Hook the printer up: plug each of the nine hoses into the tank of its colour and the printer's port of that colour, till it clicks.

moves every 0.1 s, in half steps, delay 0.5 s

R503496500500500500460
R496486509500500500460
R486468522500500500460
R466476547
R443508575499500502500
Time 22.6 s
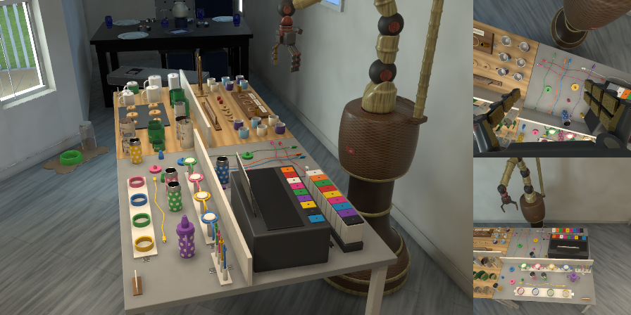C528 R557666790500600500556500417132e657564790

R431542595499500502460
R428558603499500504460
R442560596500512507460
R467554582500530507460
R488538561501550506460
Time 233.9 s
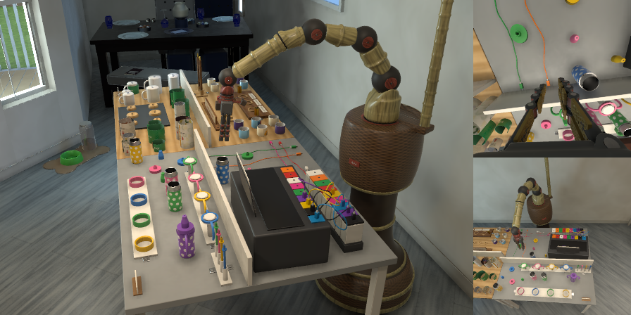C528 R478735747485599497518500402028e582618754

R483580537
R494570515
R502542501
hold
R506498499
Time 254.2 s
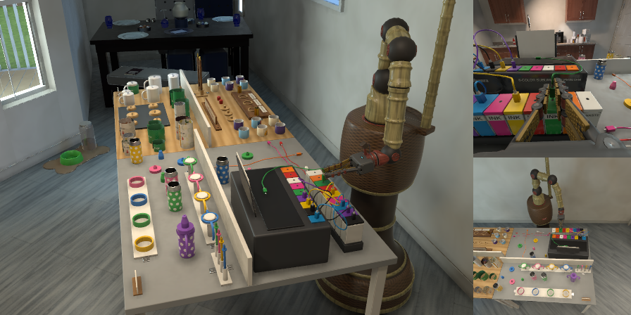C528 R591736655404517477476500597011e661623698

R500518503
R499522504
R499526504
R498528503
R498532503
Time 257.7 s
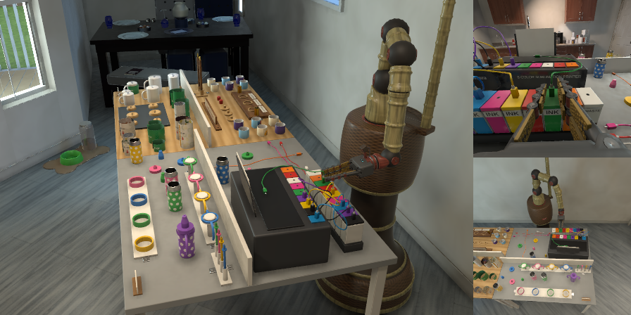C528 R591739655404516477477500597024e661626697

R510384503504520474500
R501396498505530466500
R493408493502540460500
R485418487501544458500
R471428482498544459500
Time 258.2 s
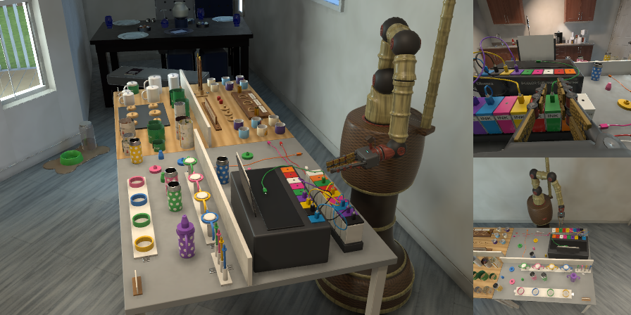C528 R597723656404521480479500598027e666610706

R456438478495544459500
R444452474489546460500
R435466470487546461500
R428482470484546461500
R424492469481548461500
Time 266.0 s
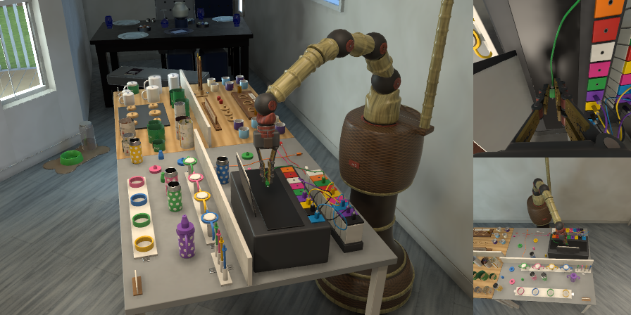C528 R530717624500598479600501504011e608608704

R533450502500572500500
R532452501500572500500
R528452498498572499500
R528454498498572499500
R526450499500572497500
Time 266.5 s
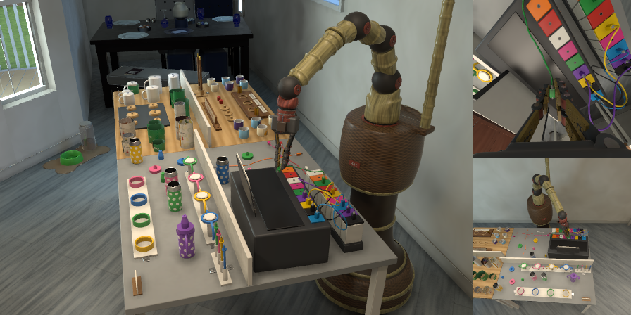C528 R541704623489598482585500448011e620597706

R527450500502572494500
R524454500503572490500
R522454501500570483500
R522456501498568476500
R519456504492566470500
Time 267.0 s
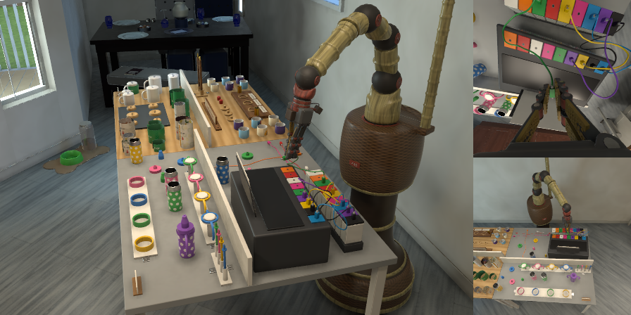C528 R549692622480598492538500407011e628592706

R518458506489564467500
R519458509482562467500
R521458508479560468500
R526454509473558466500
R529456508467552464500
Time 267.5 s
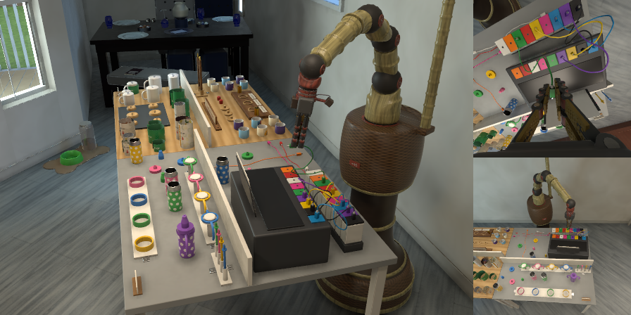C528 R555681622493600501477500403011e625593702

R533476509458538459500
R533506509452522458500
R519540509449510461500
R498564506450504464500
R486580505450502464500
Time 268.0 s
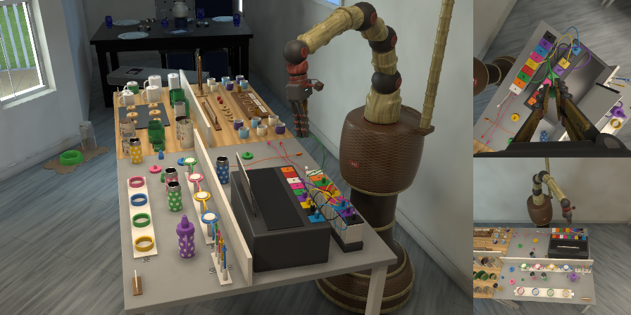C528 R561671622518596481431499428011e623588712

R485582507451500465500
R488578506453500466500
R490576507453500466500
R489586505458502469500
R486598502463502476500
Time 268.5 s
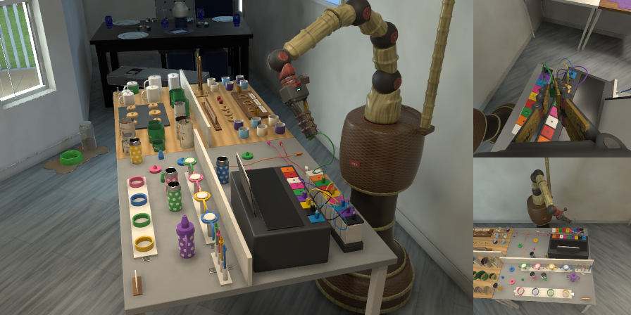C528 R565680624545566441421500439011e614593720

R483604500476502485500
R481602499
R481586499
R486564499499502502500
R492534501
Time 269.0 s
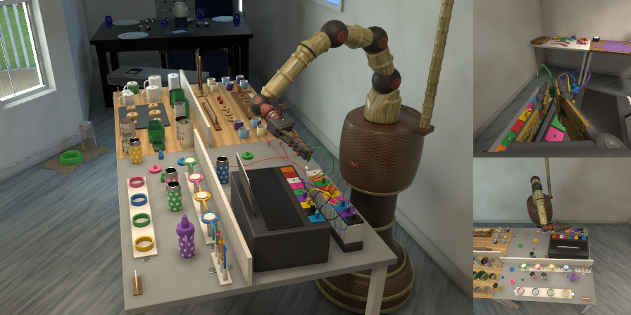C528 R561699624558529424421500439011e594619717

Re492530497
hold
R503496502
hold
hold
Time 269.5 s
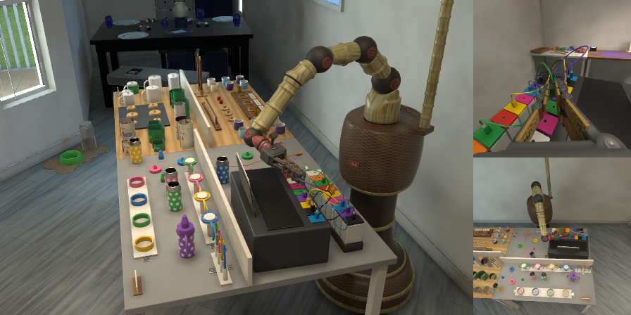C528 R556722624559520422420499439011e585637714

R502500501
R503502502
R503506502
R502506501
R502508501
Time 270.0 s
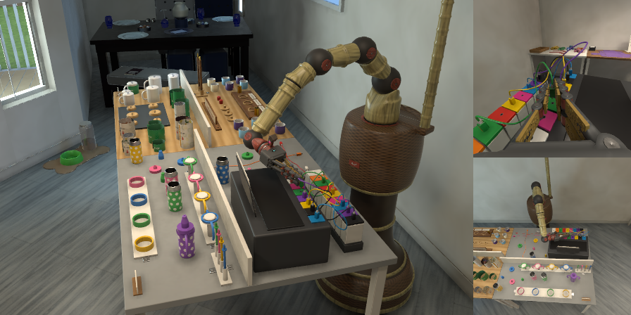C528 R556722624559521422420499440011e585637714

R502508501
R502508504
R500506503
R502508501
R503510502503500502500
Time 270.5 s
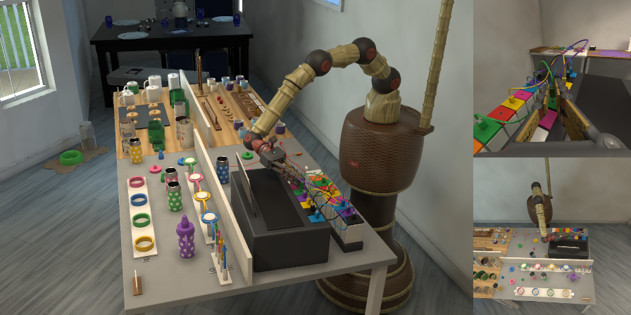C528 R556724624559521422420499440011e585638714

R504512501
R504516501506500502500
R504520501
R504522501
R504526501
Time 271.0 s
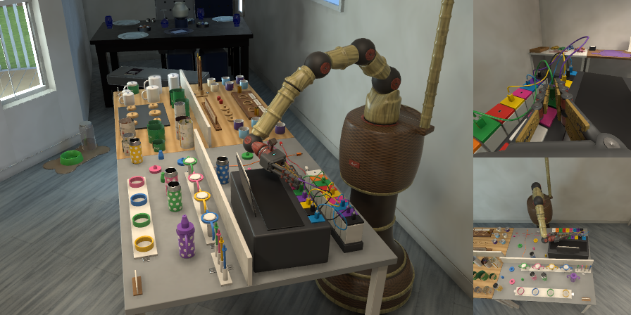C528 R556726624559520422420499440011e584640714

R504530501
R504532501
R504530501
R504534501
R506538499
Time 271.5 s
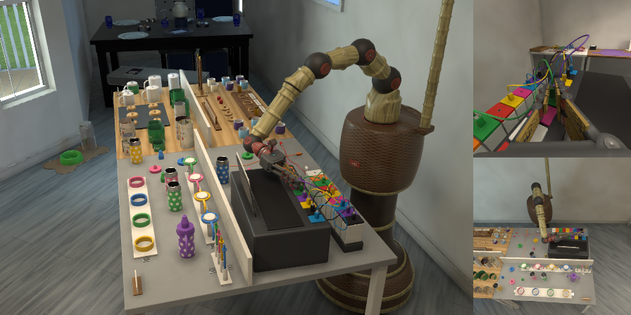C528 R556726624559520422421499439011e584642713

R507542497
R501500498500500500500
hold
hold
hold
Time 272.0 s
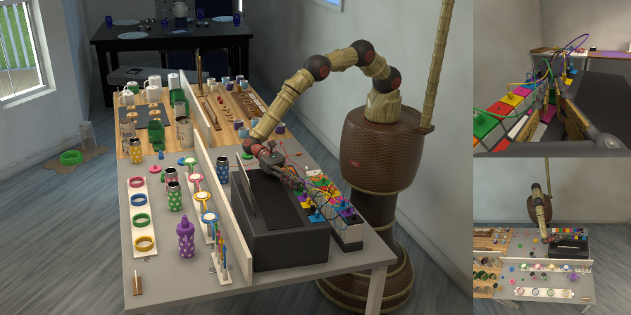C528 R556728624560519422421498439011e583644713

hold
hold
R503496502500500500500
hold
hold
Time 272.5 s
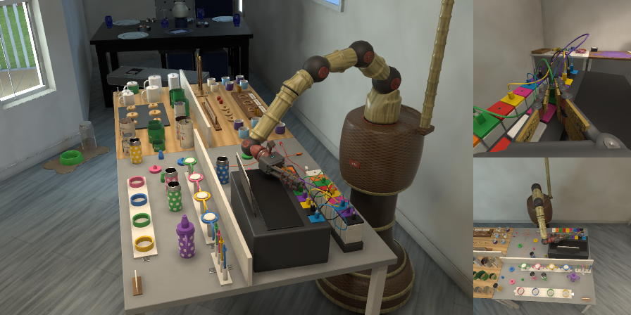C528 R556728624561518423421499438011e583644713

hold
hold
hold
hold
hold
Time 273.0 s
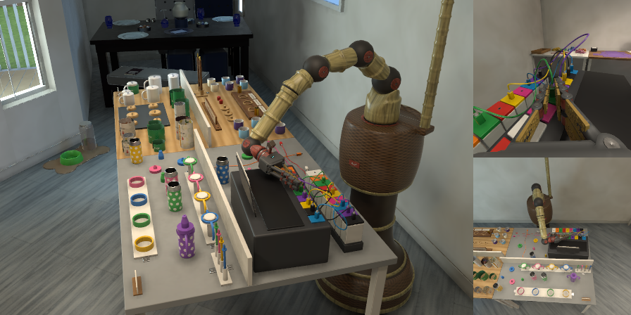C528 R556728624561518423421499438011e583643714

R503496502500500500513
hold
hold
hold
R502496501
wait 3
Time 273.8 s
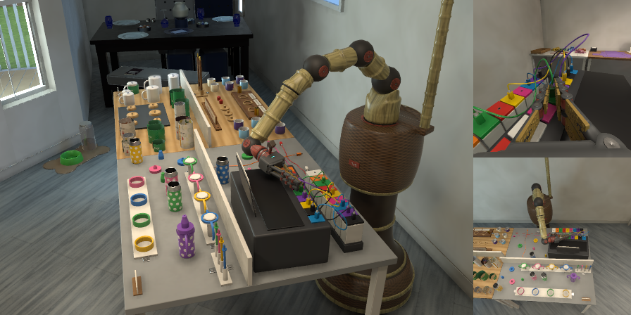C528 R556728624560518422421499438017e583643714

hold
hold
R503494502500502503500
hold
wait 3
R488472513500500500504
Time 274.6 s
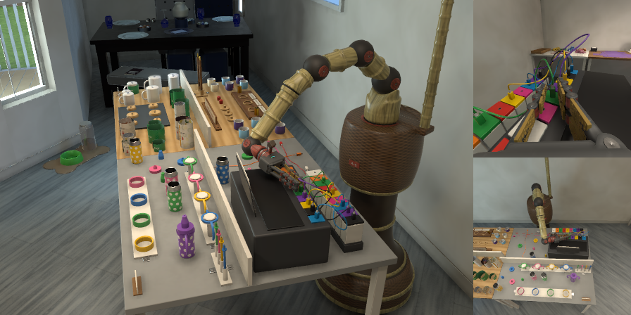C528 R556728624560518422421499438024e583642714

R478442526
R477400528
R488374521
R493354513503498502500
R498352513508500506500
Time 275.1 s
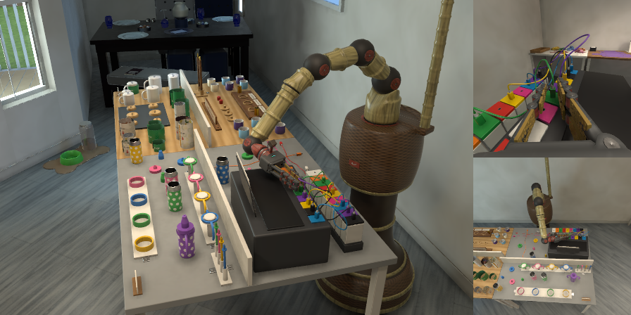C528 R556726625560519422421499439024e583641714

R499356532515502511500
R499370559519504514500
R498416598526504519500
R497470626529504521500
R496516638532506521500
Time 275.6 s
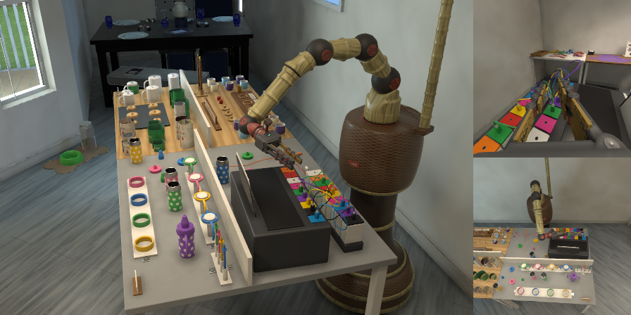C528 R552696630559522422421499439028e590620721

R496542635535508520500
R498554632536508521500
R499556630536506521500
R499558630536506521500
R499560630536506521500
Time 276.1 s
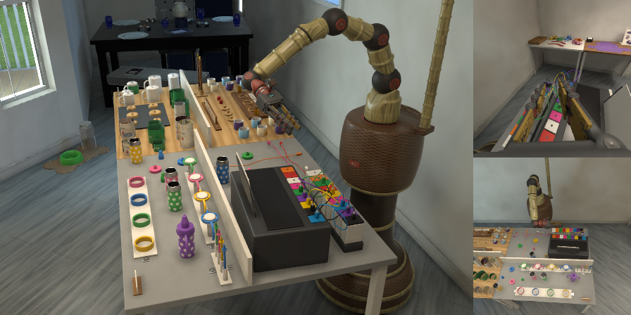C528 R551678651550545426418498443028e605596736

R499558630538508520500
R499560630539508518500
R498560629540508519500
R499560628540506519500
R500560626539506518500
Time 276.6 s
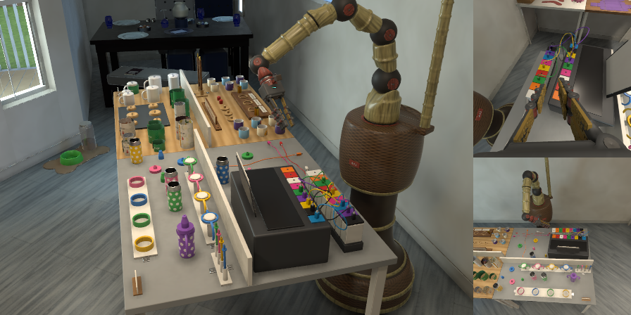C528 R549692684534573440414499450028e615587747

R499560628539508518500
R499562628540508517500
R499562628540508517500
R500562626540508517500
R499562628538508515500
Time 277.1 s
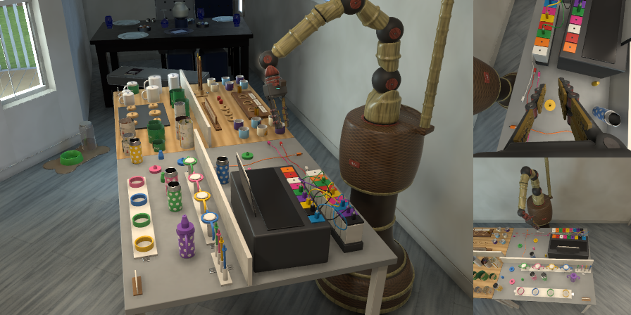C528 R548709721515593467410499457028e623583753

R498562625535506513500
R497562626530506510500
R496564628524504508500
R496566631518502506500
R496572628
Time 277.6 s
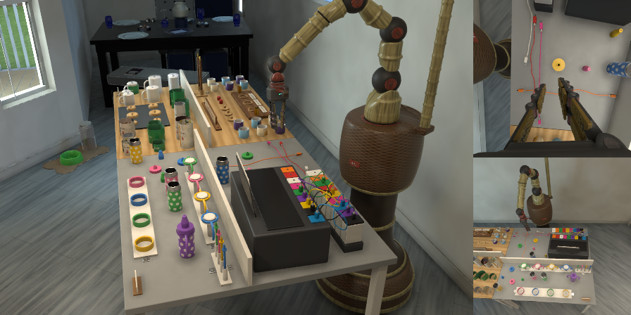C528 R547723750501600495407499463028e624585757

R498576622
R499584603
R500586582
R500584547
R503572520
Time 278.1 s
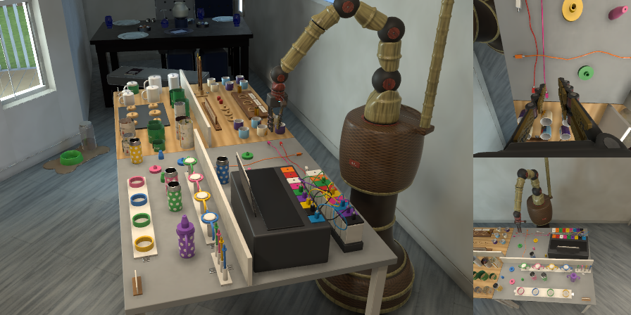C528 R544741786494599515406499467028e616593766

R505544504
R506516499502500501500
hold
hold
hold
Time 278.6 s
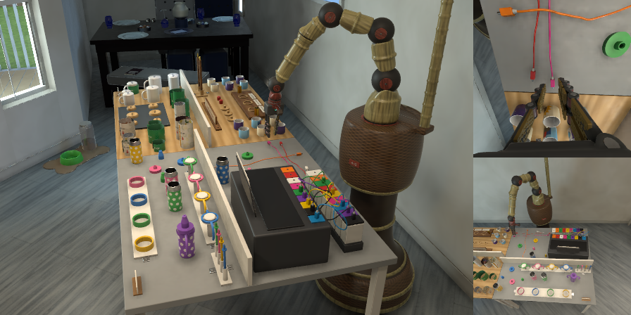C528 R543762804494599516406500467028e604607777

hold
R501500498
hold
hold
hold
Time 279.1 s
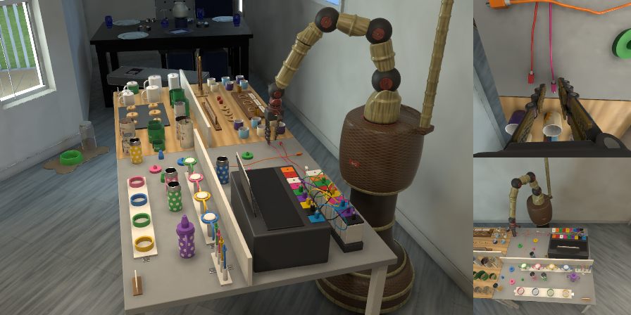C528 R543764804494598516406499467028e603608777

hold
R499500502
R496504502500498500500
R497506500
R500506500
R503506500
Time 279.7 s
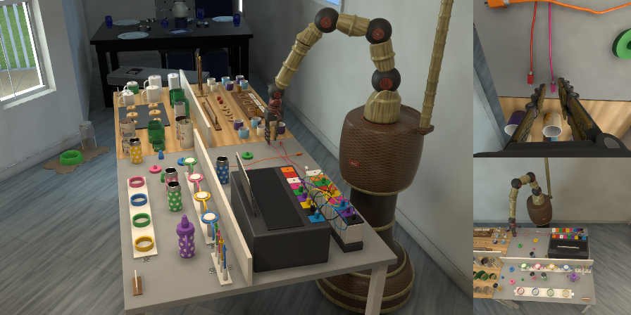C528 R543765804494598516406499467028e603609777

R503508500
R503508500
R503508500
R503508500
R503508500
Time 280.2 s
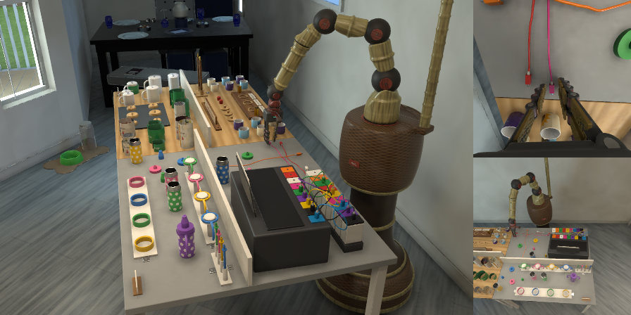C528 R542767804494598516406500466028e601610778

R503506500
R503506500
R503506500
R503508500
R503496500
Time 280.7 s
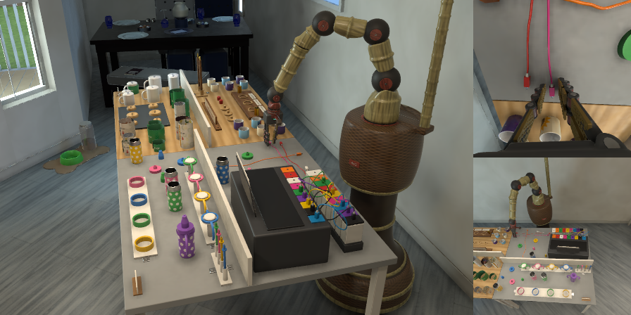C528 R542770804494598516406500466028e600613778

hold
hold
hold
hold
hold
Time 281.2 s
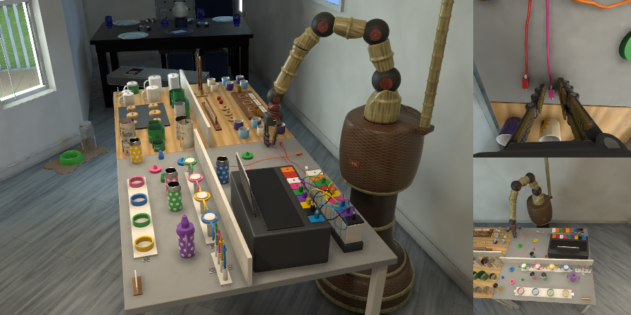C528 R542771804493598516406499466028e600613779

R503496500500500500472
R503498500
hold
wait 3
R503496500
hold
